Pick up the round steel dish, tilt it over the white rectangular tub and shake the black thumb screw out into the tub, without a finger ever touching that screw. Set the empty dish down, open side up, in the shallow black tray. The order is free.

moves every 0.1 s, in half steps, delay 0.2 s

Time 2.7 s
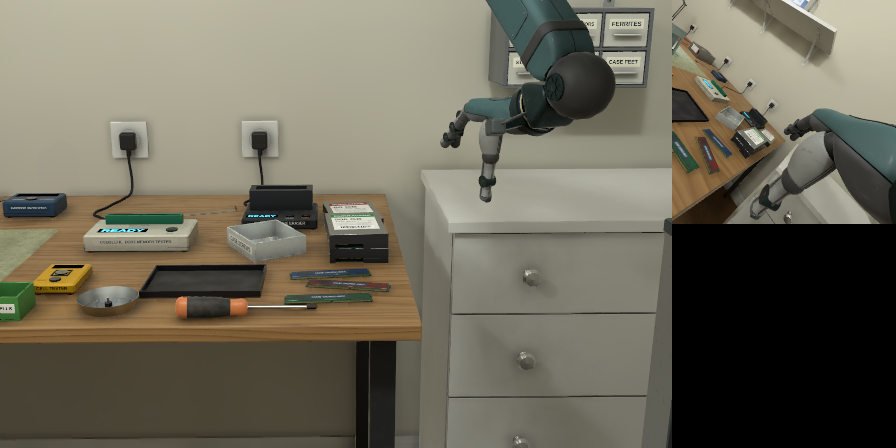C515 R540555528478588542468453582096t515488623i521606624m504606625e539459541

hold
R492500500498498500500
R480502500498494502500
R460502501496488502500
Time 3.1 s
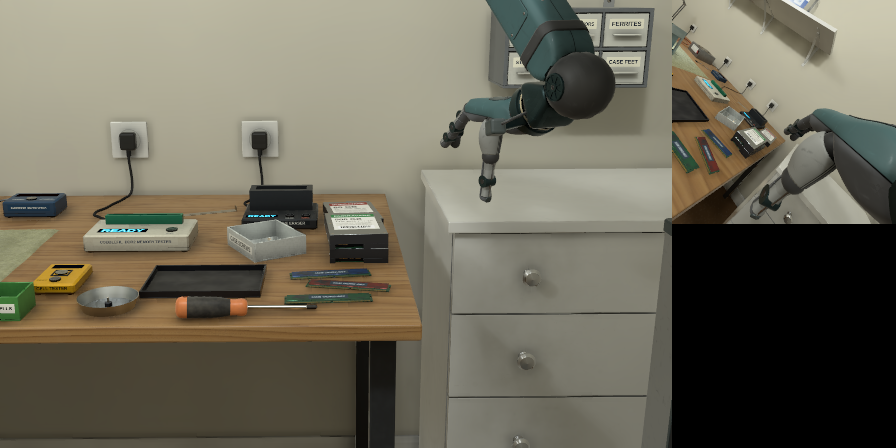C515 R540555528478588541467453582096t515488623i521606624m504606625e539458541

R436504505492482502500
R414504506488478502500
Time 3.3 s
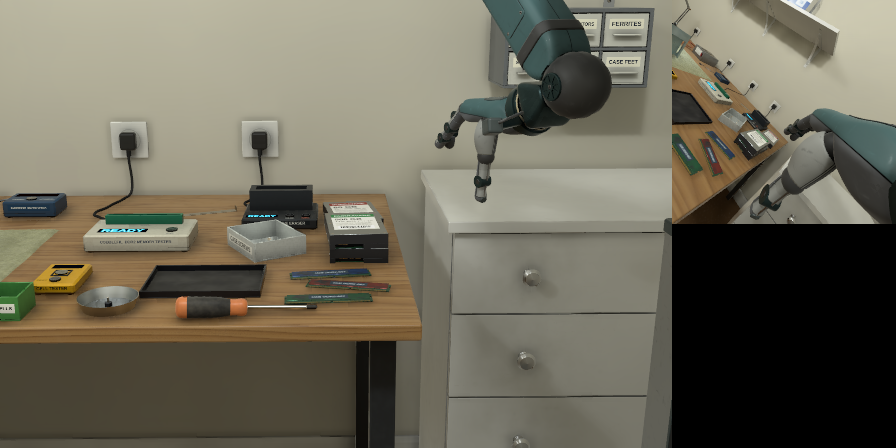C515 R536556528475589539465454581096t515488623i521606624m504606625e535457539

R396506506486476504500
R388506506486476504500
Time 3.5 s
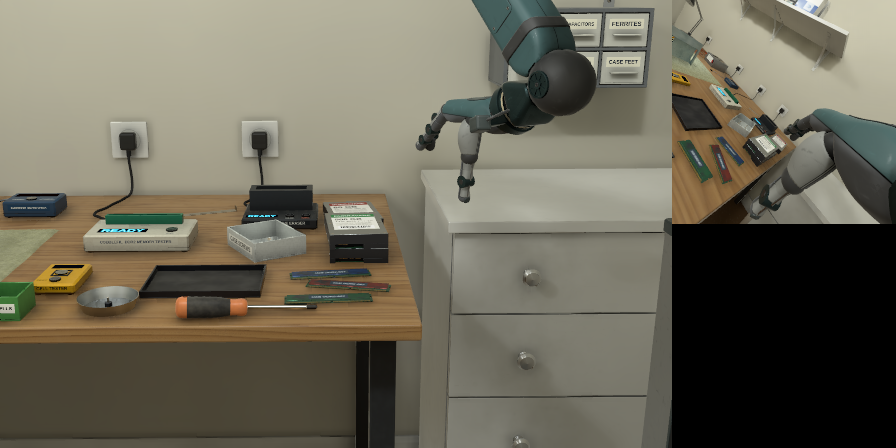C515 R528556529472590534459457580096t515488623i521606624m504606625e528452536

R386506504486478502500
R386506504484480502500
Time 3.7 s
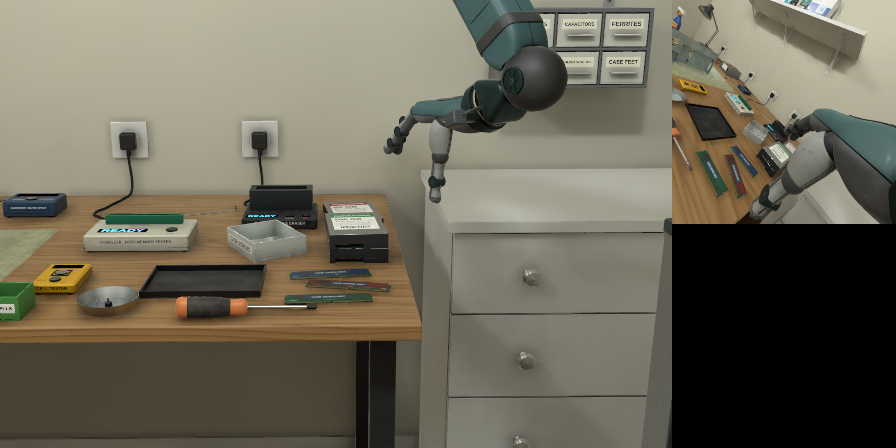C515 R516557529468591527452460578096t515488623i521606624m504606625e520446532

R384506504484484500500
R384506504484486500500
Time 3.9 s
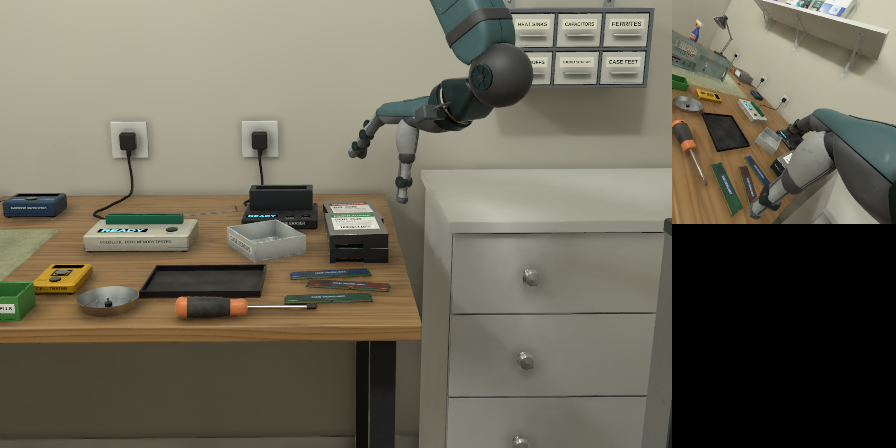C515 R504558529466592519447464577096t515488623i521606624m504606625e514440527

R384506504486488500500
R384506504486490500500
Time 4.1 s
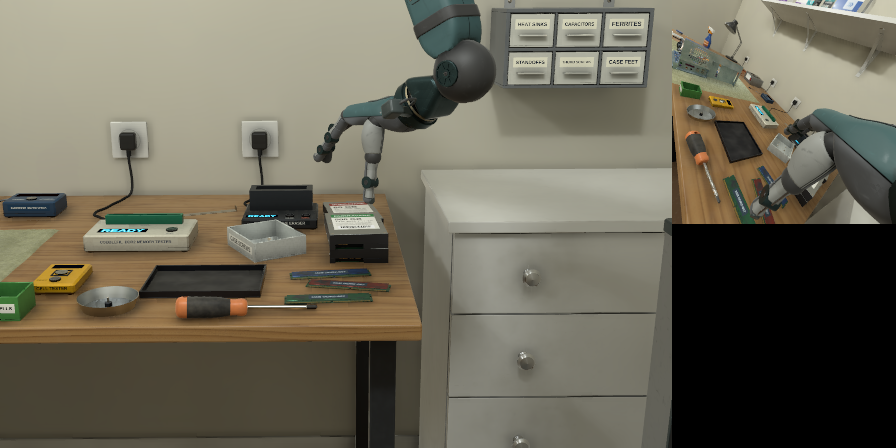C515 R492559530465593512443469576096t515488623i521606624m504606625e510435522

R384506504486490498500
R384506504486492496500
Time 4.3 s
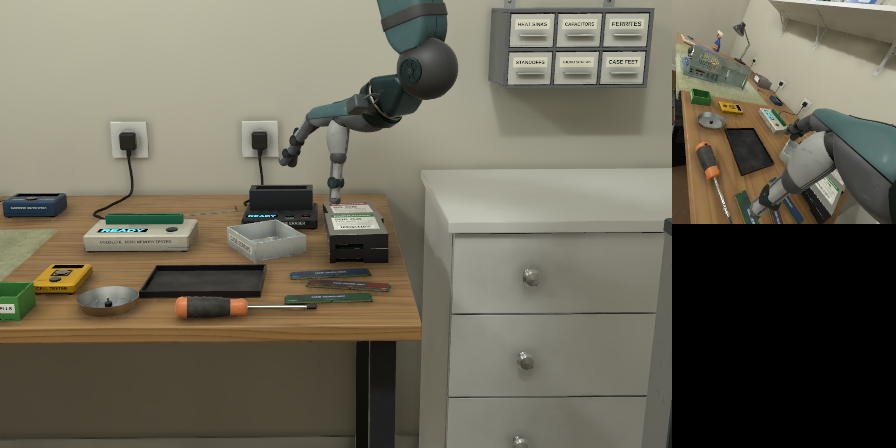C515 R480560530465594506440473575096t515488623i521606624m504606625e506432517

R386506504486494498500
R386506504486496498500
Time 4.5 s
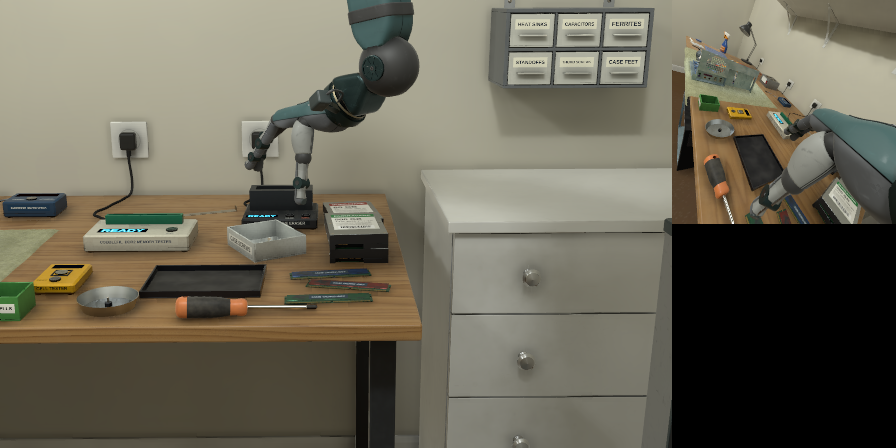C515 R468561531466594500437477574096t515488623i521606624m504606625e504430513

R386508504486496496500
R386508506486498496500
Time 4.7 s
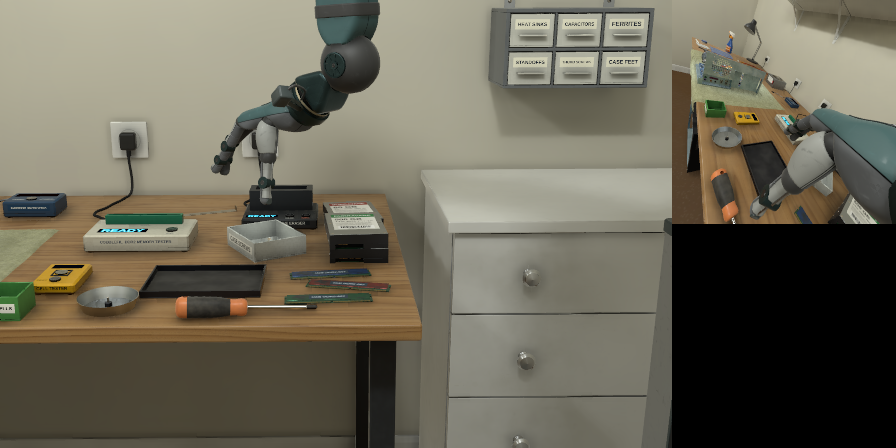C515 R456561531467594495436482574096t515488623i521606624m504606625e502430510

R386506506488498496500
R386506504488498496500
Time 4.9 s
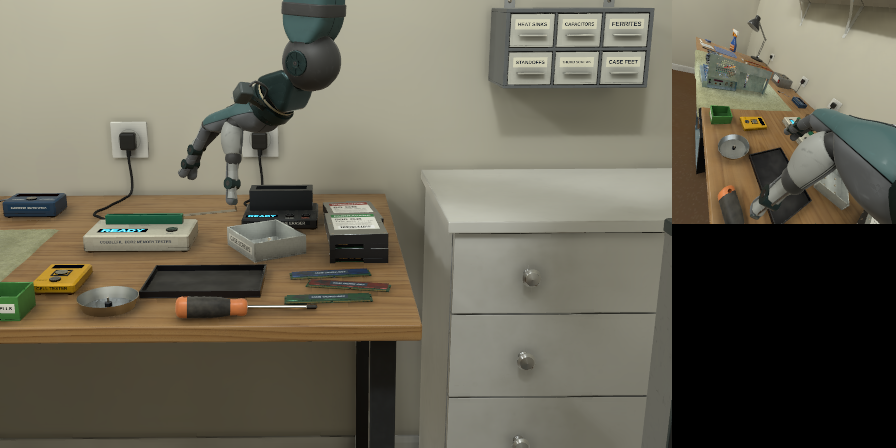C515 R444562532469595490435487575096t515488623i521606624m504606625e500432507

R386506504488500496500
R394508504488502496500
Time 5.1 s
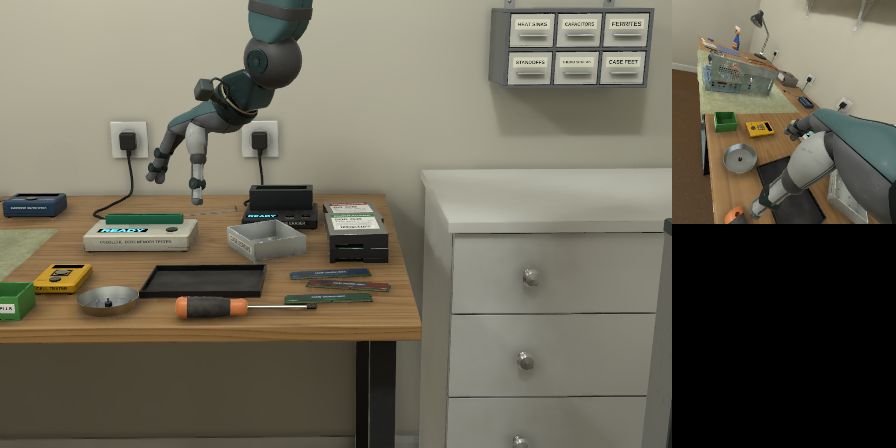C515 R432563532471595485434491575096t515488623i521606624m504606625e498435505

R406506506490502496500
R428504505494500498500
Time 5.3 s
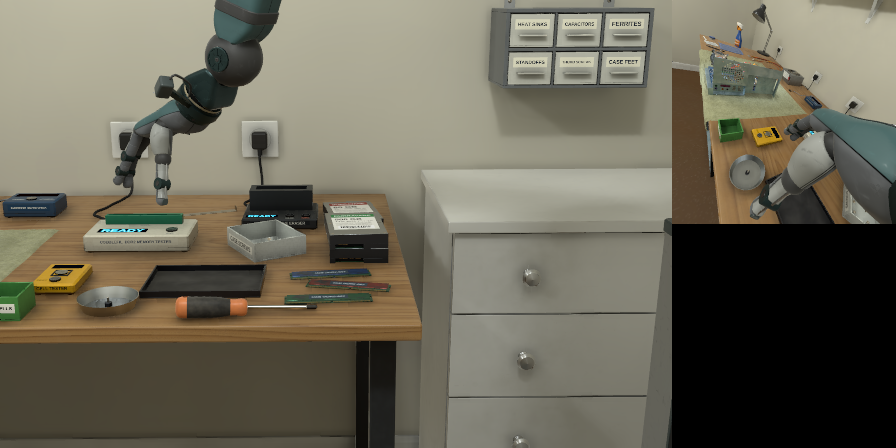C515 R420564532473594481434496575096t515488623i521606624m504606625e497441503

R452502503496500498500
R476502502
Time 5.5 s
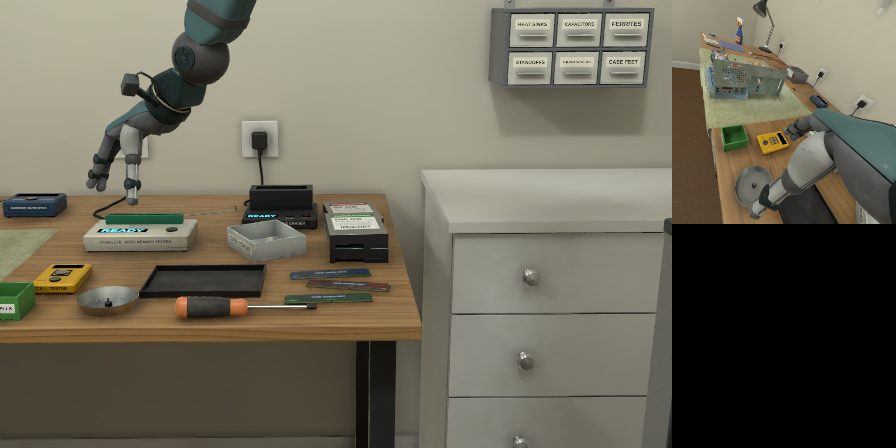C515 R412564532474594479434499575096t515488623i521606624m504606625e496447501

R492502502
R498500502
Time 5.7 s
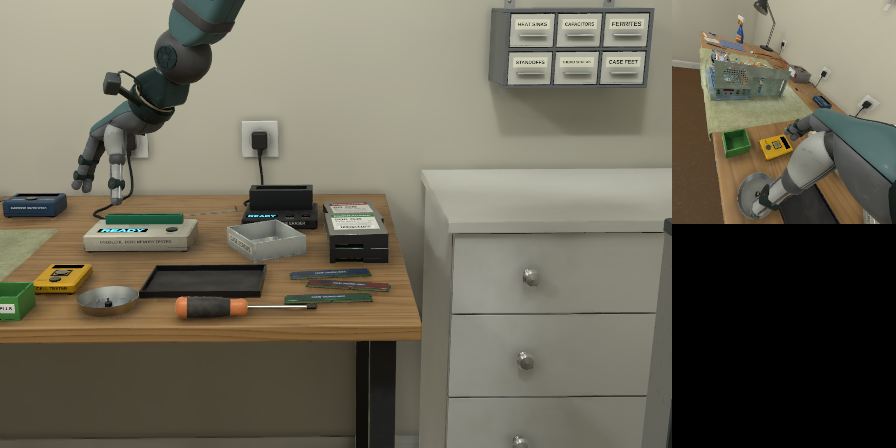C515 R409564532475594478434500576096t515488623i521606624m504606625e496450501

hold
hold
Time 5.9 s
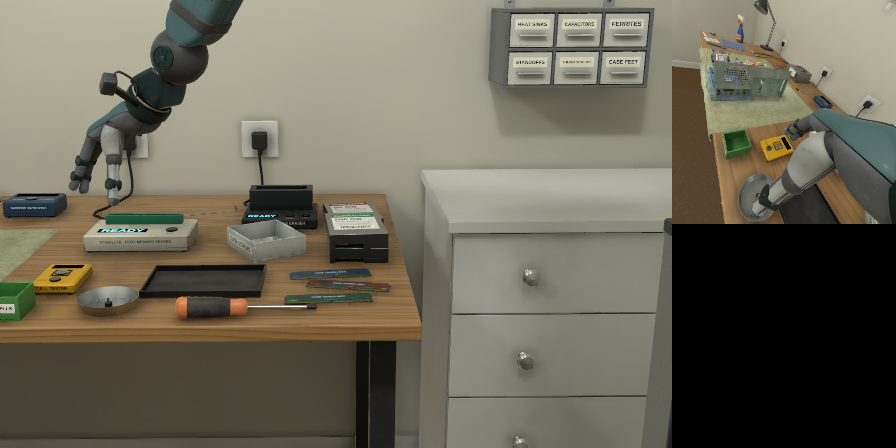C515 R408564533474594478434500576096t515488623i521606624m504606625e496450501

R502504500
R500516500e500516500
R500532500e500532500
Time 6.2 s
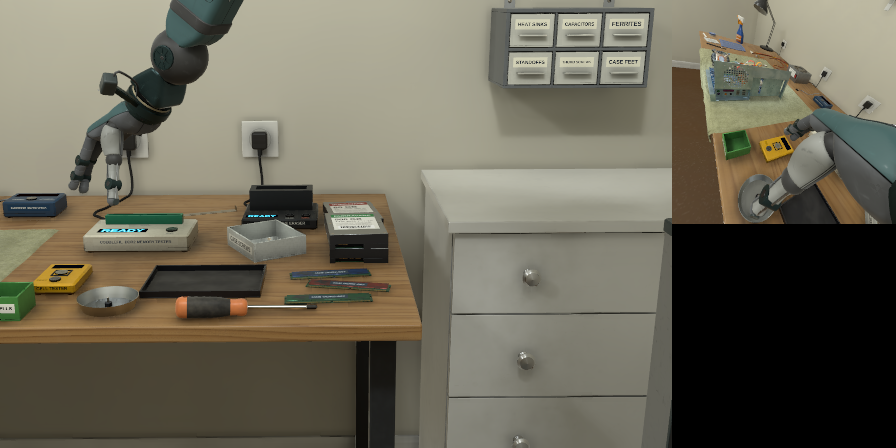C515 R409565533474594478434500576096t515488623i521606624m504606625e496450501

R500548500e500548500
R500556500e502556500
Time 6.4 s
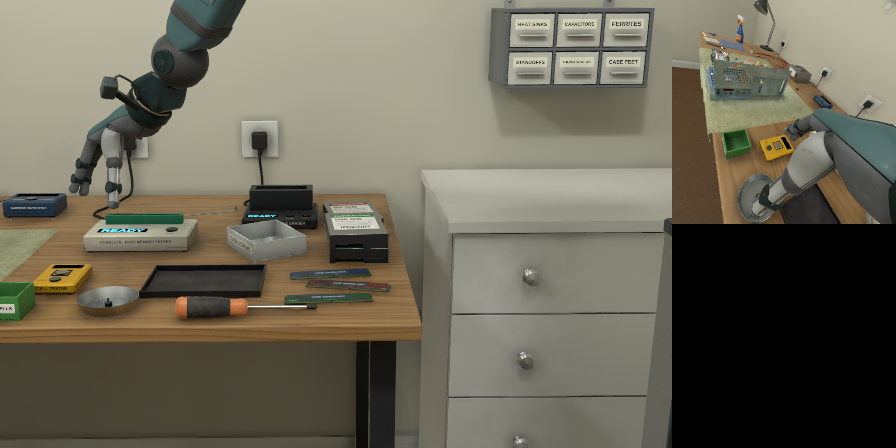C515 R409568533474594478434500576096t515488623i521606624m504606625e496454501

R502554500e500554500
R500548500e500548500
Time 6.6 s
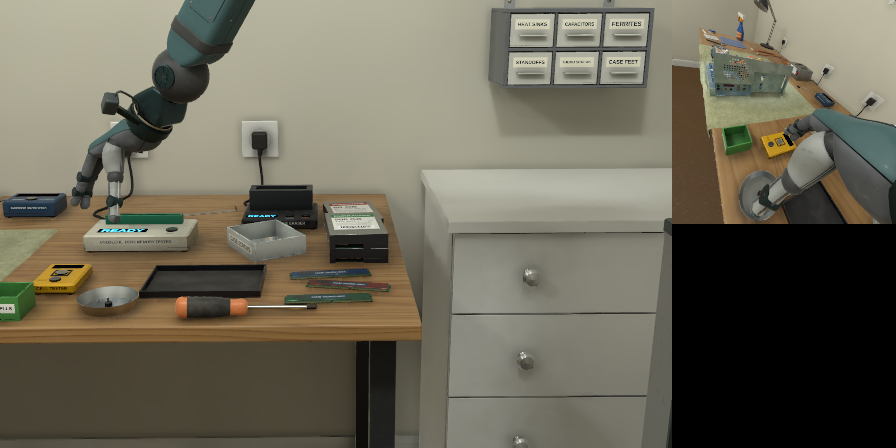C515 R409574533474594478434500576096t515488623i521606624m504606625e497459501

R498544500e500546500
R500546500e500546500
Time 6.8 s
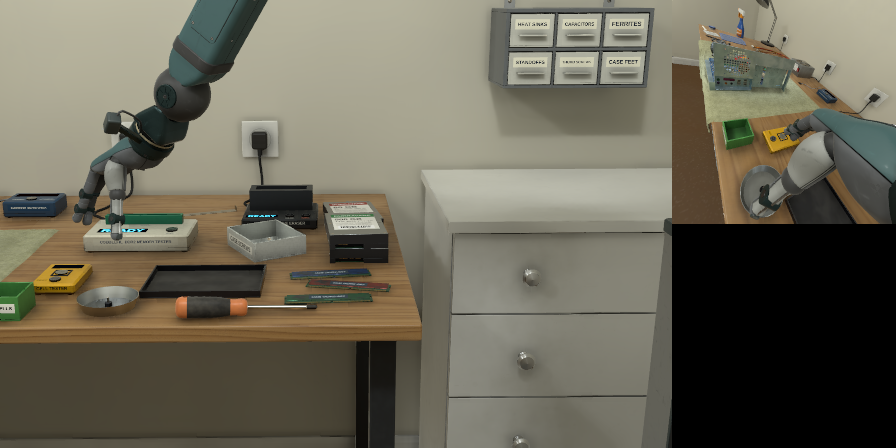C515 R409579533474594478434500576096t515488623i521606624m504606625e497465501

R500544500e500544500
R500538500e500536500
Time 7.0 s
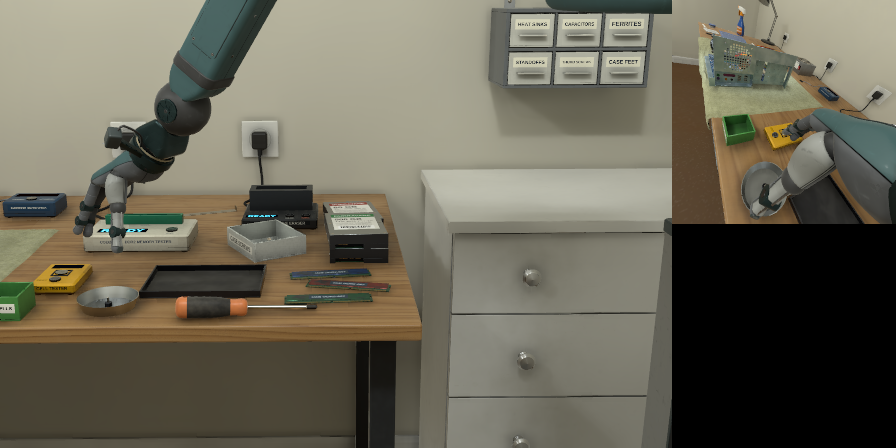C515 R409584533474594478434500576096t515488623i521606624m504606625e497470500

R500524500e498522500
hold
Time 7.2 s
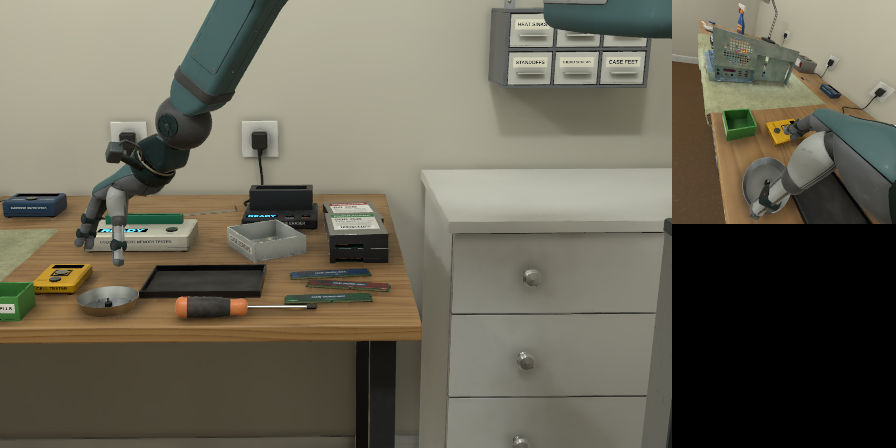C515 R409588533474594478434500576096t515488623i521606624m504606625e496474501

hold
hold
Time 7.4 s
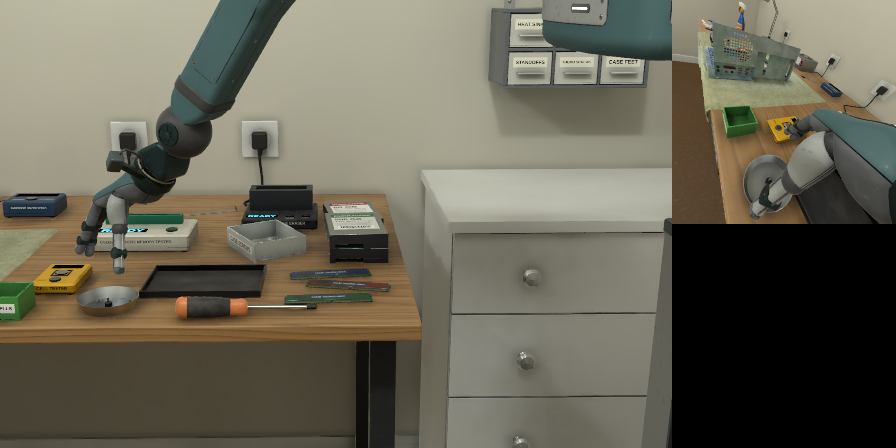C515 R409590533474594478434500576096t515488623i521606624m504606625e496475501

hold
hold
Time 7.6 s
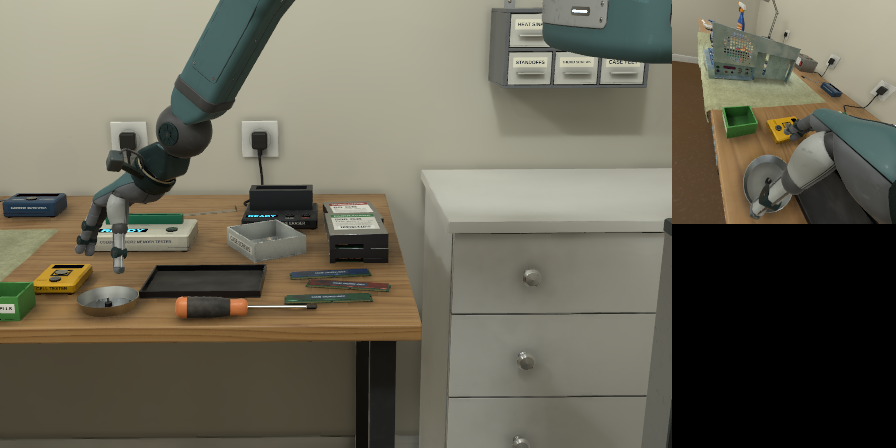C515 R409589533474594478434500576096t515488623i521606624m504606625e496475501

R502508500
R502518502
R504532504500502500500
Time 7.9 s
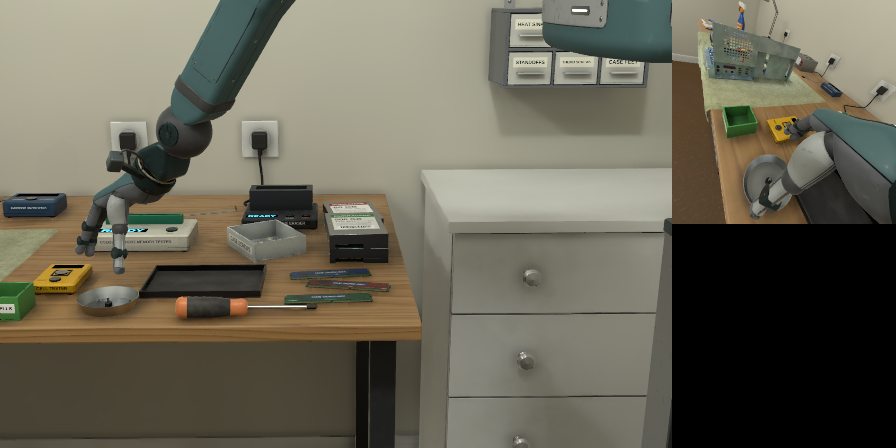C515 R409590533474594478434500576096t515488623i521606624m504606625e496475501

R506544504
R506548502500502502500
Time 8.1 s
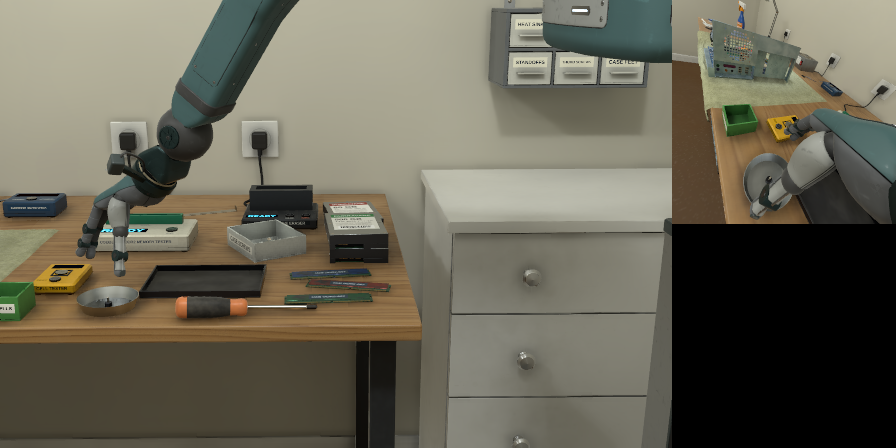C515 R409592533474594478435500576096t515488623i521606624m504606625e497478501

R506548502
R504540502
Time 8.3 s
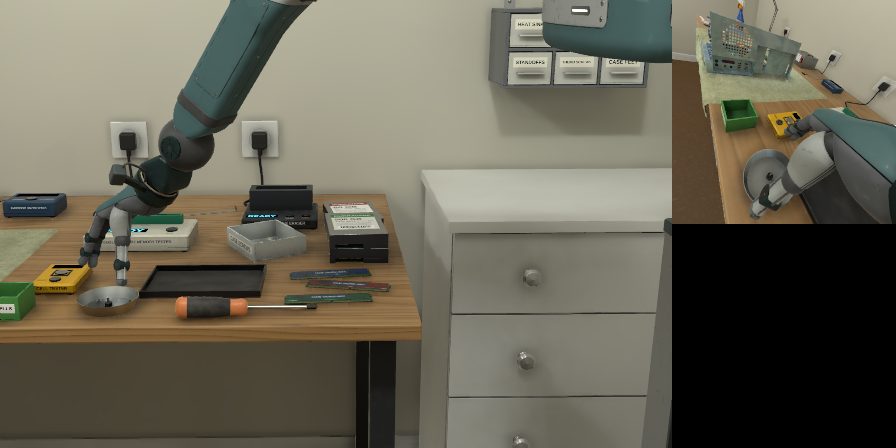C515 R409597533474594478435500576096t515488623i521606624m504606625e498484500

R500532502
R500520502
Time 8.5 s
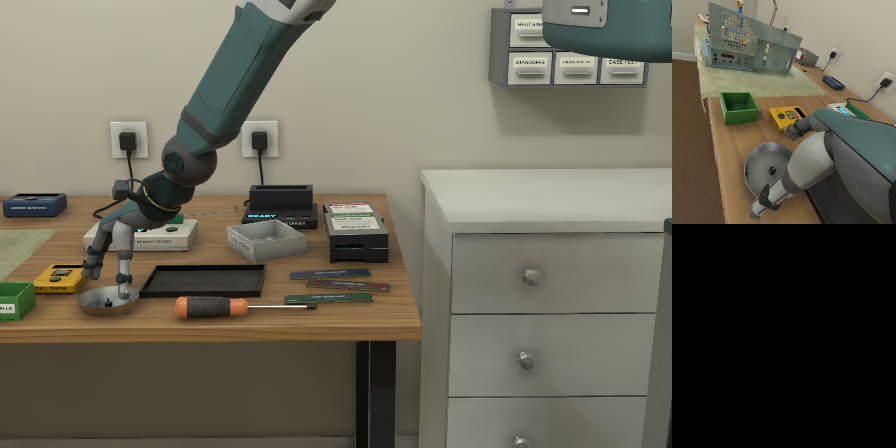C515 R410602533474594478435500576096t515488623i521606624m504606625e499489500

R500512500
R500506500
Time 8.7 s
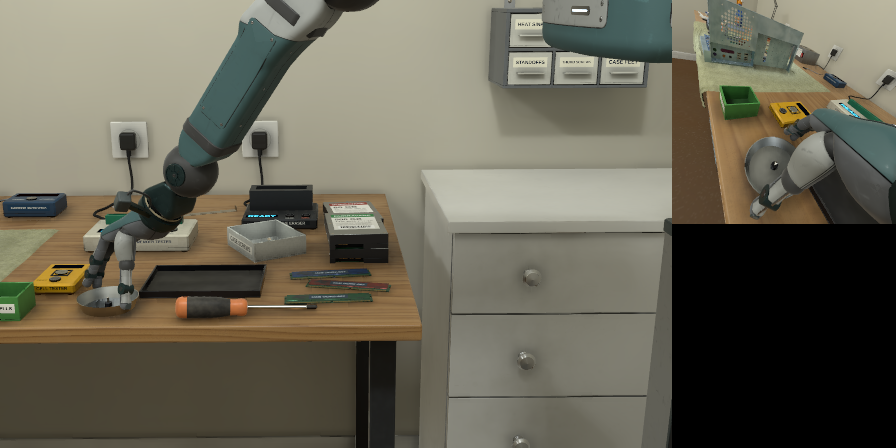C515 R410604534473594478435500576096t515488623i521606624m504606625e500493499

hold
hold
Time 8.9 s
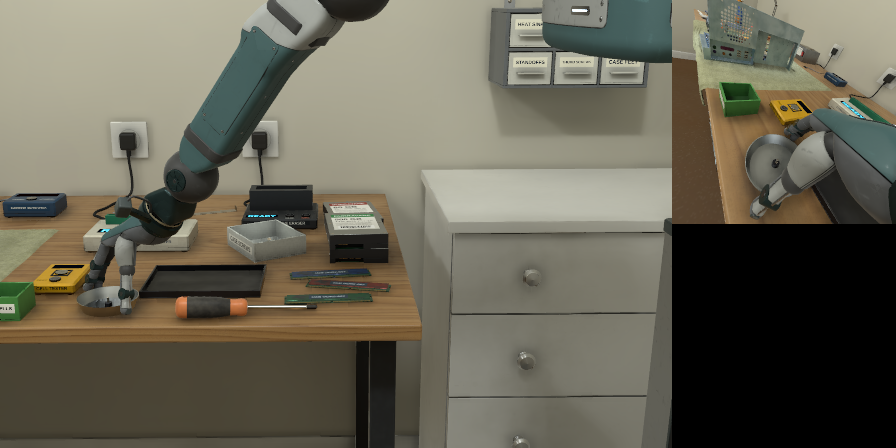C515 R410605534473594478435499576096t515488623i521606624m504606625e501494499

hold
R502502498t500505501i500495501m500495500
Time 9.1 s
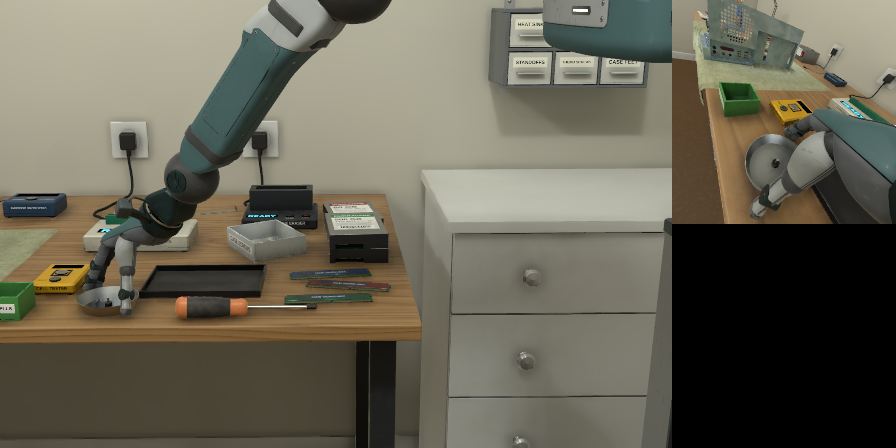C515 R410605534473594478435499576096t515488623i521606624m505606625e501494499

R504502496
Ri500493501m499494500
